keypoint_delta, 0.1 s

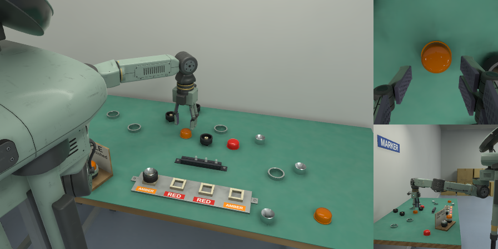R -1 651 1073, 0 100 -1, 91 0 -41, 59. Base. Camera 716, 0 52 85, 100 -1 0

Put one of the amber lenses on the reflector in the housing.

R501501501502500503502501503
